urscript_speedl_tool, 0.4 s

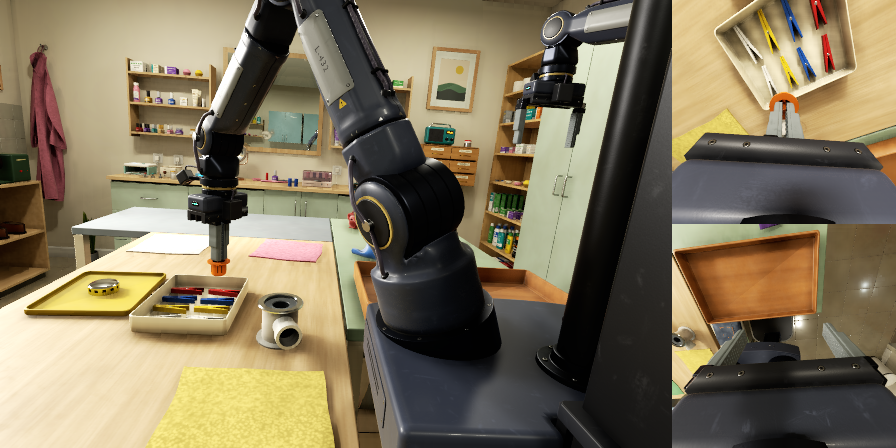R 463 -48 809, 0 100 0, 100 0 3, 110. L -218 222 673, -1 100 0, 48 0 88, 5. Base. Camera 1184, 1 21 98, 100 -7 0

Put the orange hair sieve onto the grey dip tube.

speedl(in_tool([0.000, 0.001, 0.000, 0.00, 0.00, 0.00]), a=5) # right
rq_move(0) # right
speedl(in_tool([-0.228, 0.025, 0.002, 0.00, 0.00, 0.00]), a=5) # left
rq_move(255) # left
set_base([0.000, 0.000, 0.000])
